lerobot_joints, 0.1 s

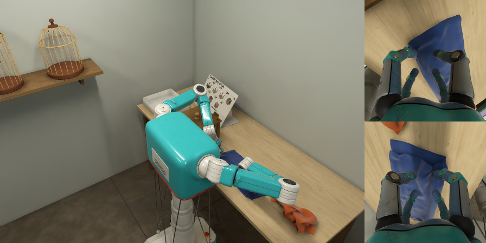R joints 65 69 -86 142 -132 75 139, 335 -244 83, 32 1 -95, -68 70 -22, 46, tips 0 -30 123, 29 0 123, 0 30 124, -29 0 123. L joints 91 35 -100 130 -122 76 140, 341 91 97, 34 0 -94, 89 33 32, 45, tips 0 30 123, 29 0 123, 0 -29 123, -29 0 123. Torso joints 466. Base. Camera -559 -982 1353, 41 70 -59, 85 -52 -2
{"right_j1.pos": 64.9, "right_j2.pos": 68.7, "right_j3.pos": -86.5, "right_j4.pos": 142.0, "right_j5.pos": -132.5, "right_j6.pos": 75.1, "right_j7.pos": 138.9, "right_grip.pos": 37, "right_thumb_x.pos": 0.0, "right_thumb_y.pos": -29.8, "right_thumb_z.pos": 123.3, "right_index_x.pos": 29.4, "right_index_y.pos": 0.0, "right_index_z.pos": 123.1, "right_middle_x.pos": 0.0, "right_middle_y.pos": 29.7, "right_middle_z.pos": 123.5, "right_ring_x.pos": -29.5, "right_ring_y.pos": 0.0, "right_ring_z.pos": 123.3, "left_j1.pos": 91.0, "left_j2.pos": 34.7, "left_j3.pos": -99.8, "left_j4.pos": 129.7, "left_j5.pos": -122.1, "left_j6.pos": 76.3, "left_j7.pos": 139.8, "left_grip.pos": 36, "left_thumb_x.pos": 0.0, "left_thumb_y.pos": 29.5, "left_thumb_z.pos": 123.1, "left_index_x.pos": 29.5, "left_index_y.pos": 0.0, "left_index_z.pos": 123.3, "left_middle_x.pos": 0.0, "left_middle_y.pos": -29.2, "left_middle_z.pos": 122.9, "left_ring_x.pos": -29.1, "left_ring_y.pos": 0.0, "left_ring_z.pos": 123.3, "t1.pos": 466.2, "forward.pos": 0.0, "left.pos": 0.0, "turn_left.pos": 0.0}

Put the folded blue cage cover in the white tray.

{"right_j1.pos": 65.4, "right_j2.pos": 68.5, "right_j3.pos": -86.5, "right_j4.pos": 141.7, "right_j5.pos": -131.7, "right_j6.pos": 75.3, "right_j7.pos": 138.2, "right_grip.pos": 41, "right_thumb_x.pos": 0.0, "right_thumb_y.pos": -33.8, "right_thumb_z.pos": 123.3, "right_index_x.pos": 33.4, "right_index_y.pos": 0.0, "right_index_z.pos": 123.1, "right_middle_x.pos": 0.0, "right_middle_y.pos": 33.8, "right_middle_z.pos": 123.5, "right_ring_x.pos": -33.5, "right_ring_y.pos": 0.0, "right_ring_z.pos": 123.3, "left_j1.pos": 91.1, "left_j2.pos": 34.5, "left_j3.pos": -99.6, "left_j4.pos": 129.8, "left_j5.pos": -121.9, "left_j6.pos": 76.4, "left_j7.pos": 139.9, "left_grip.pos": 40, "left_thumb_x.pos": 0.0, "left_thumb_y.pos": 33.5, "left_thumb_z.pos": 123.1, "left_index_x.pos": 33.5, "left_index_y.pos": 0.0, "left_index_z.pos": 123.3, "left_middle_x.pos": 0.0, "left_middle_y.pos": -33.2, "left_middle_z.pos": 122.9, "left_ring_x.pos": -33.1, "left_ring_y.pos": 0.0, "left_ring_z.pos": 123.3, "t1.pos": 466.2, "forward.pos": -0.1, "left.pos": 0.0, "turn_left.pos": 0.0}
